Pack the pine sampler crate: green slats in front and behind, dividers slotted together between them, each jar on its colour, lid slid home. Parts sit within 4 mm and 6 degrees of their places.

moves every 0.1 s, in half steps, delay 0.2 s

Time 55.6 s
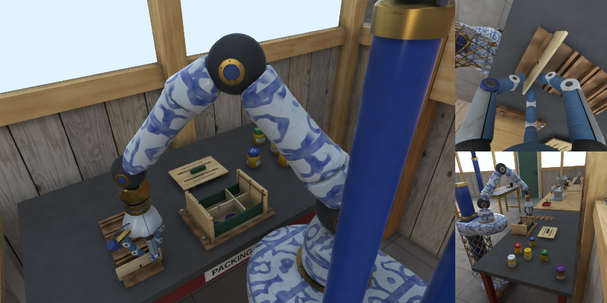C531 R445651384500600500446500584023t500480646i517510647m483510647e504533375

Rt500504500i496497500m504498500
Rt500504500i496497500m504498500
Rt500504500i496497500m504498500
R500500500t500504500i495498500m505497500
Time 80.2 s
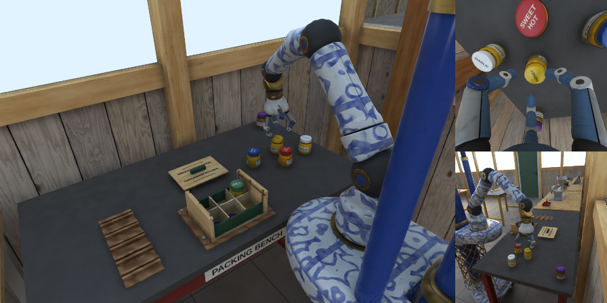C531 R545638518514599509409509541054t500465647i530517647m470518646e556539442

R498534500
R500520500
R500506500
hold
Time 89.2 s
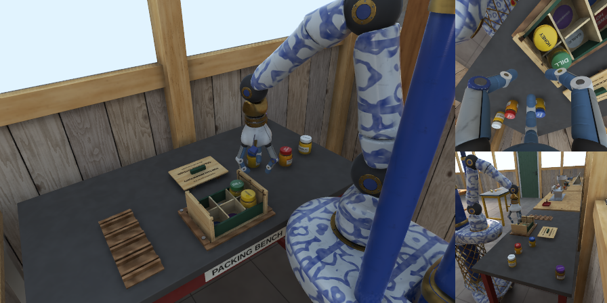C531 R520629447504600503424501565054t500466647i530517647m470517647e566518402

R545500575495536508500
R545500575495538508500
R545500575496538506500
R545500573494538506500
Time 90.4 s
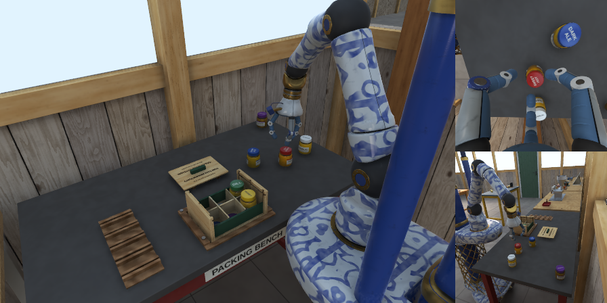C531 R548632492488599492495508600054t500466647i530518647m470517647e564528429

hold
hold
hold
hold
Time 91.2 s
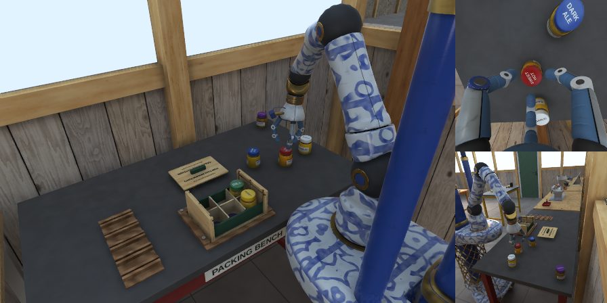C531 R550639496487599492501508600054t500466647i530518647m470517647e563531434

R502520498
hold
hold
hold
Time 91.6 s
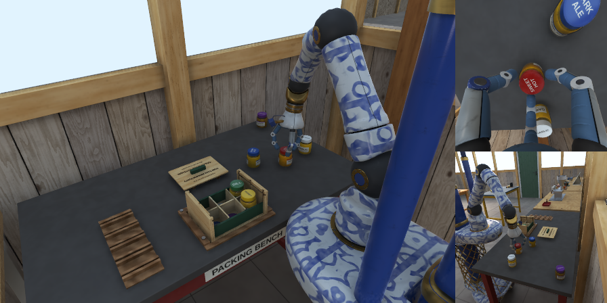C531 R550646496487599492501508600054t500466647i530518647m470517647e562533437

R498500500t500506500i496497500m504498500
hold
Ri496497500m504498500
Rt500505500i495498500m504497500
Ri495498500m504497500
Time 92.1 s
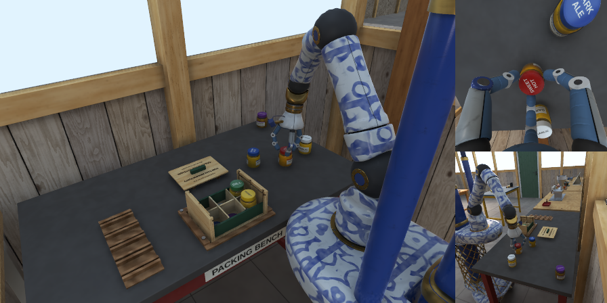C531 R550646496487599492500508600046t500471647i527515647m473516647e562534437

Rt500501500i496498500m504497500
Rt500506497i493496497m507496497
Rt500512495i486492494m514492494
Rt500515494i484491492m516492492
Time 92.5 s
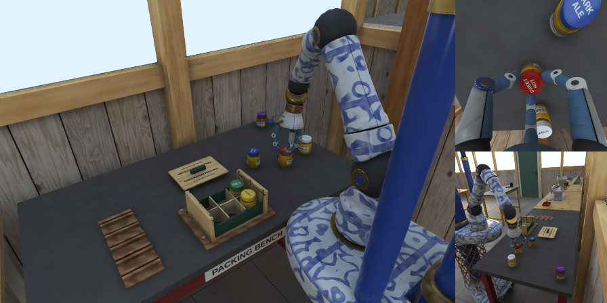C531 R550646496487599492500508600041t500472647i525514647m475514647e562533437

R500498500t500513495i485491493m515492493
R500482500t500513495i485491493m515491493
R500464500
R502456500i484491493m516491493
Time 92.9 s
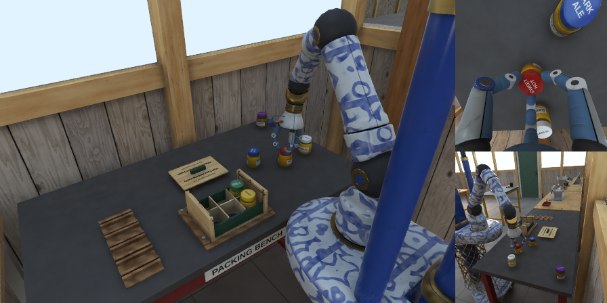C531 R550646496487599492500508600038t500474646i524513646m476514646e562534437

R502460500
R500474500
R500488500
hold
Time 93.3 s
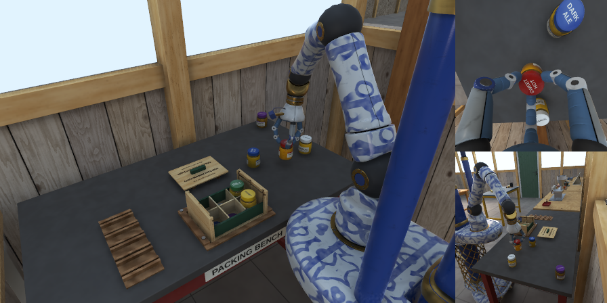C531 R550638496487599492500508600038t500474646i524513646m476514646e563531434

hold
R500478500
R498452500
R496424496
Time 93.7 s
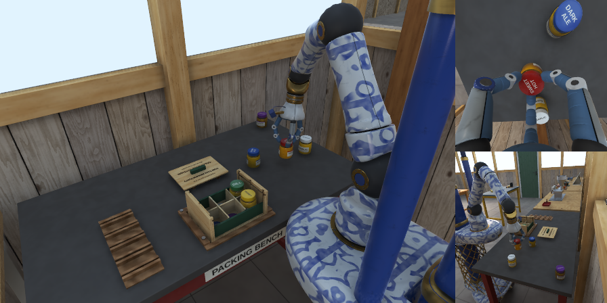C531 R550637496487599492500508600038t500474646i524513646m476514646e563530433

R489412487
R464424466500500498500
R442450444
R427476429
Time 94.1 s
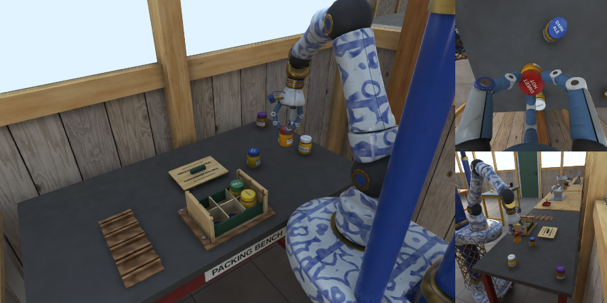C531 R548621494487599493501508600038t500474646i524513646m476514646e565526427

R425492425
R423498425500500500500
R421500423
R421498423
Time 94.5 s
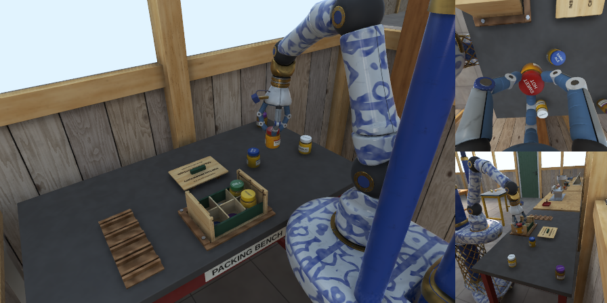C531 R533617479488599493501507600038t500474646i524513646m476514646e565522415

R423498423
R423498425500500500500
R423498423i485490493m515491493
R423498423
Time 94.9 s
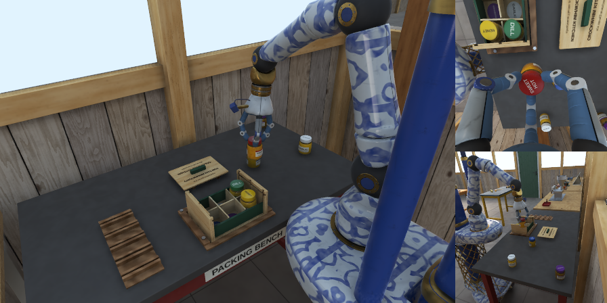C531 R516617463488599493501507600038t500474646i524513646m476514646e564520408

R423500425
R423500425
R421498425500500500500
R421498425
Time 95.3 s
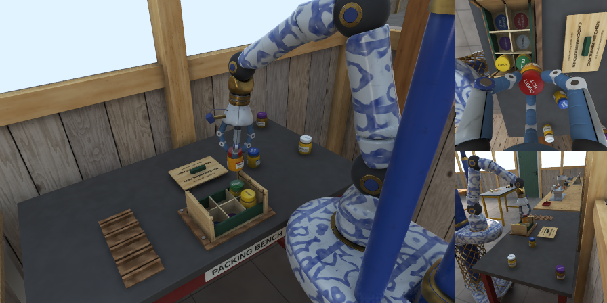C531 R500617448488599493501507600038t500474646i524513646m476514646e562519404

R425502425
R436518438
R451536453
R470550472
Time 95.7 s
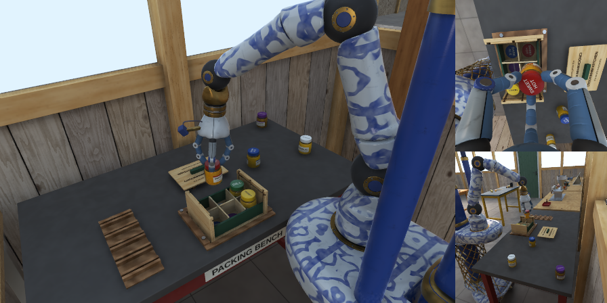C531 R483618432489599494501506600038t500474646i524513646m476514646e556521402

R487552487
R498544498
R500532500
R500516500
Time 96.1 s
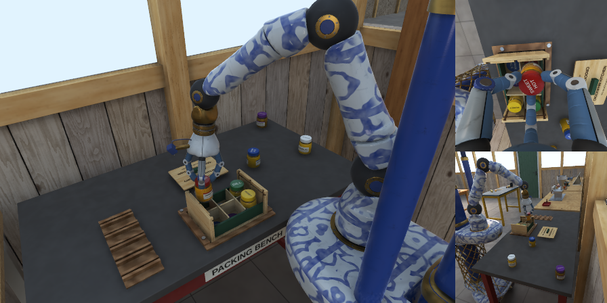C531 R478628427489599493501507600038t500474646i524513646m476514646e549523403

hold
hold
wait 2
R500502500
R500508498500500498500
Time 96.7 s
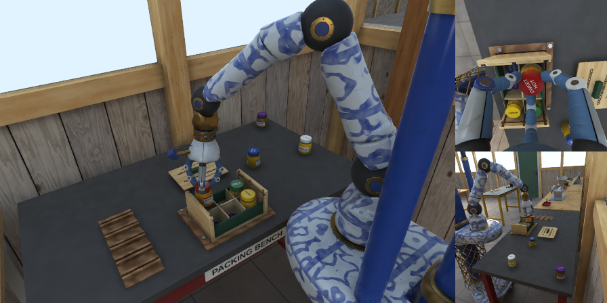C531 R477632427488599493501507600038t500474646i524513646m476514646e547524404

R500512498
R500516498
R502524500
R502532500m515490493
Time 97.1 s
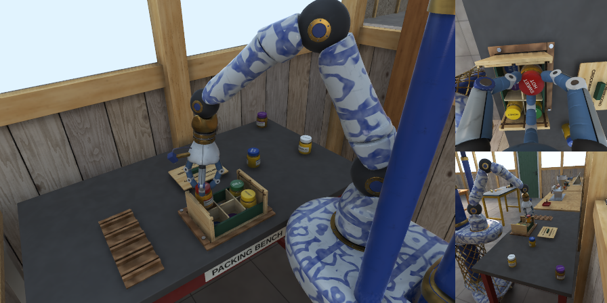C531 R477634427489599493501507600038t500474646i524513646m476514646e546525404

R500536500
R502534500
R502526500
R500516500
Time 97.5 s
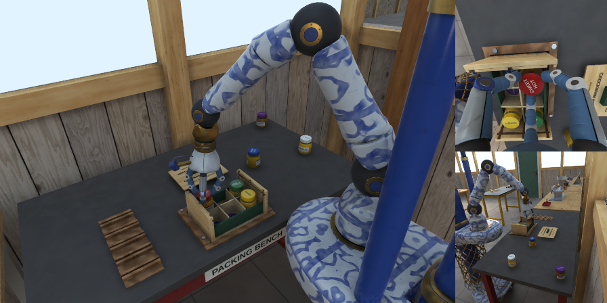C531 R477641427490599493501507600038t500474646i524513646m476514646e542527406

R500508500
hold
hold
hold
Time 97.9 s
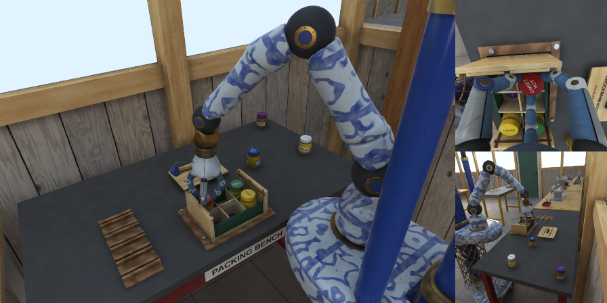C531 R477644427489599493501507600038t500474646i524513646m476514646e540528407

hold
R500500500t500506498i492495497m508495497
R500502500t500501500i499500500m501500500
Rt500499500i501500500m499500500
Rt500498500i502501500m499501500
Rt500498500i502501500m499501500
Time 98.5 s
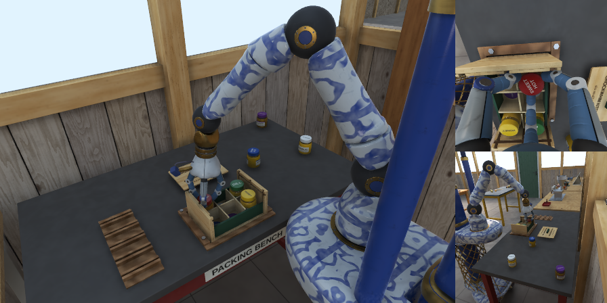C531 R477644427489599493501507600040t500473647i524514646m475514647e540528407

Rt500497500i502501500m498501500
Rt500497500i502501500m497502500
Ri502501500m498501500
R502496500t500498500
R502480502t500496500i503502500m498501500
R506460504t500496500
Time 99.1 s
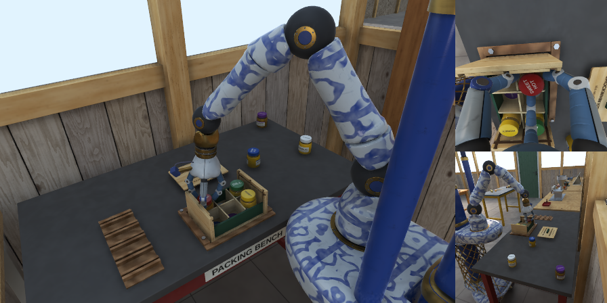C531 R477644427489599493501507600047t500469646i527515647m472516647e540528407

R509438513
R516428527t500499500
R532446554
R547474577500498500500
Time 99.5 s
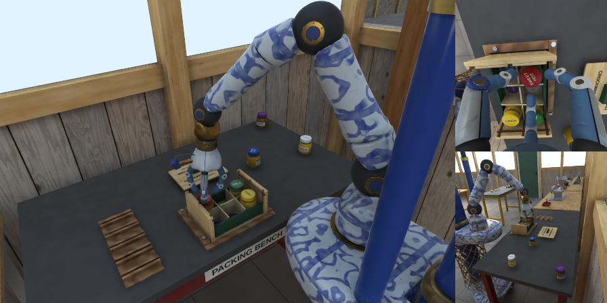C531 R479637428489599494501507600053t500465647i530517647m470517647e545526405

R554492590
R554498592498500500500
R554500592
R554500592500500502500
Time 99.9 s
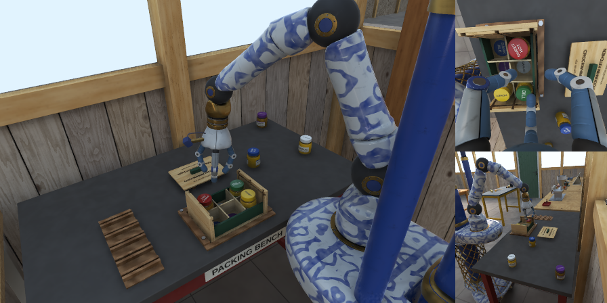C531 R487629442489599493500507600054t500465647i530517647m470517647e551523408

R554500590
R556500590
R554500592
R554500592500500500500
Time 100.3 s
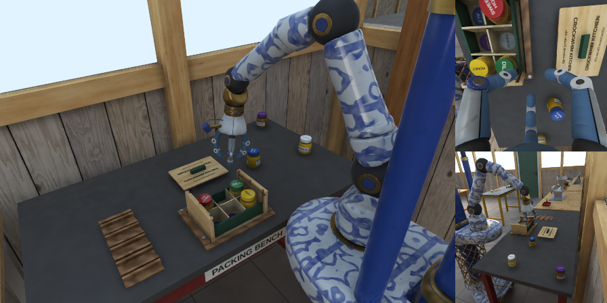C531 R499629461488599492500508600054t500465647i530517647m470517647e553525415

R554500592
R556502590
R551516584500500500500
R543530573
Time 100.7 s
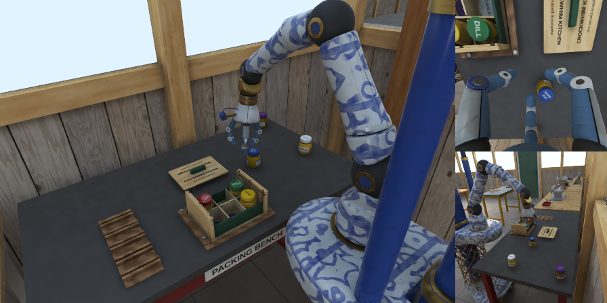C531 R511629480487599492500508600054t500465647i530517647m470517647e555528424

R529540550
R515538523
R504524504
hold
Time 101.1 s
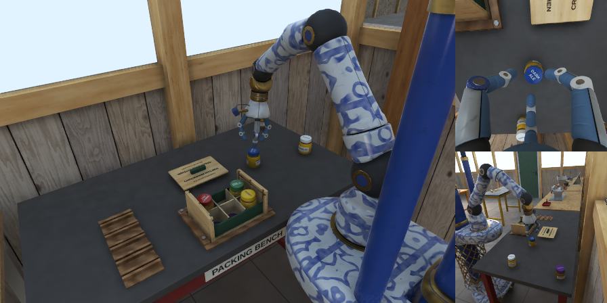C531 R520635495487599491500509600054t500465647i530517647m470517647e555534434

R500502500
R500500500
hold
hold
R498516500500502502500
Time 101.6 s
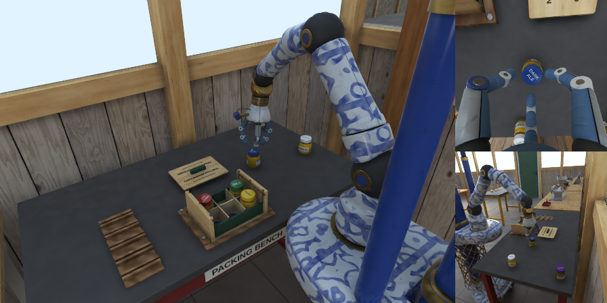C531 R520638496487599492500508600054t500465647i530517647m470517647e555535436

R494534502e487512511
R496540502
R498534500
R502520498
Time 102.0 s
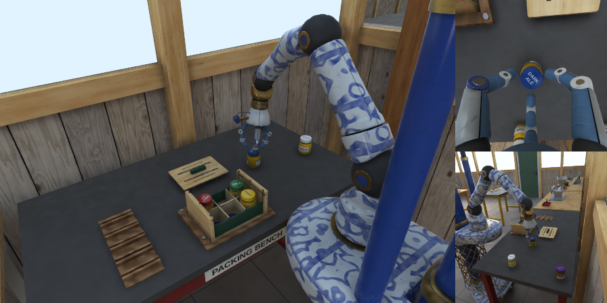C531 R519642496487599492501508600054t500465647i530517647m470517647e554536437

hold
R500500500
hold
Rt500503500i498499500m503499500
R500500500t500508500i496498500m505497500
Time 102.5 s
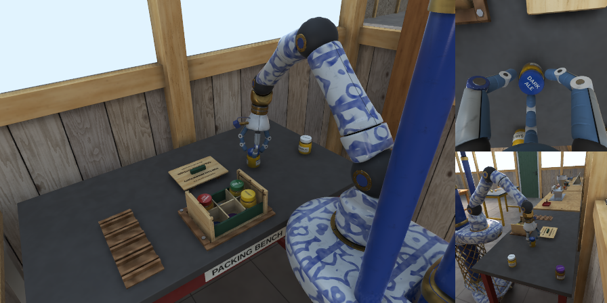C531 R519646496487599492501508600054t500465647i530517647m470517647e552538439

R500502500t500505500i496498500
Rt500505500i496498500m504497500
Rt500504500i496498500m504497500
Rt500502500i496498500m504498500
Rt500504498i495497498m505497498
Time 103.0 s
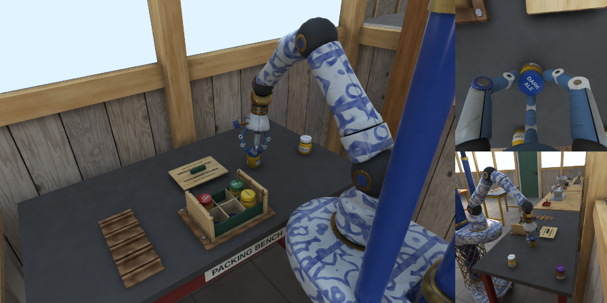C531 R519646496487599492501508600044t500471647i527515647m475515647e552538439

Rt500512495i485492493m515491493
Rt500519492i477487488m523487488
Rt500518493i479488490m521488489
R500496500t500517493
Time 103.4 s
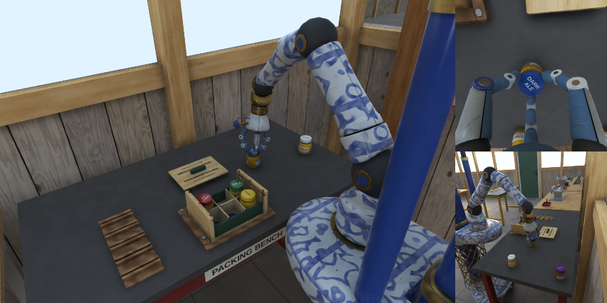C531 R519646496487599492501508600039t500473646i524514646m477513646e552538439

R500480500t500516494
R500464500t500515494i481488491
R500456500m520489490
R500460500i482488491
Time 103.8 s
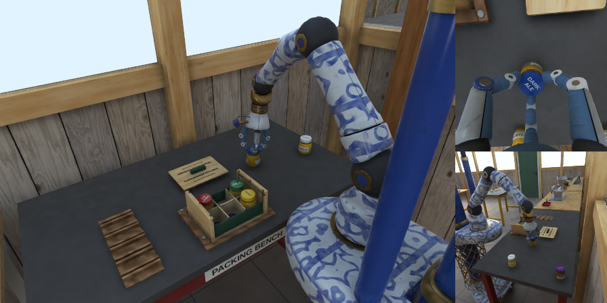C531 R519644496487599492501508600038t500474646i524514646m477513646e552538438

R500474500m519489490
hold
R500498500
hold
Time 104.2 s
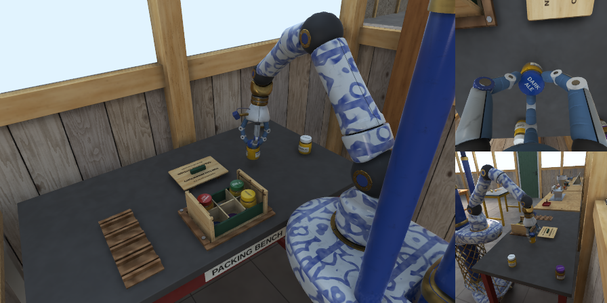C531 R519637496487599492501508600038t500474646i524514646m477513646e554535436

R500494500
R500478500
R500454498
R498426494
R495410484
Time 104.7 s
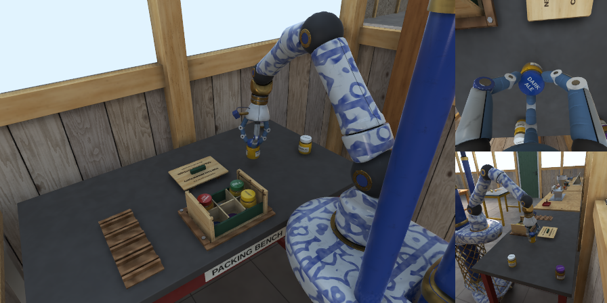C531 R519636496487599492501508600038t500474646i524514646m477513646e554534435

R483424455
R471450424
R462476405
R461492399
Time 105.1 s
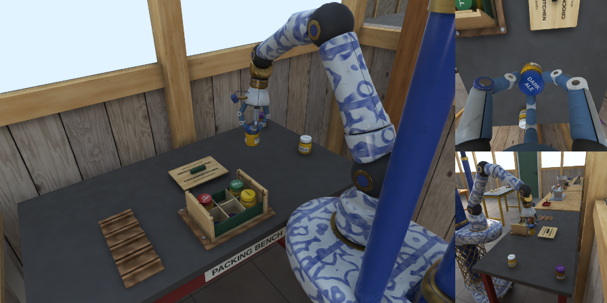C531 R518620492486599492501508600038t500474646i524514646m477513646e557529427

R461500399498500498500
R461500397
R461498397
R461498399500500498500
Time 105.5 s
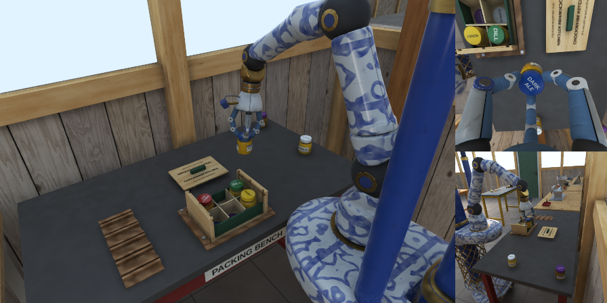C531 R510618471487599492501508600038t500474646i524514646m477513646e559523415

R461498399
R461498399
R463498397
R463498397
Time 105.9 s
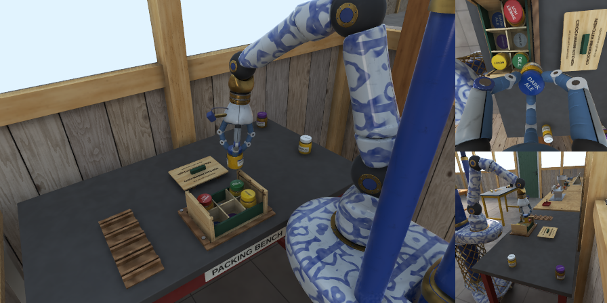C531 R501618450488599493501508600038t500474646i524514646m477513646e562519405

R461498397500498500500
R460502401
R466518416498500498500
R472536436
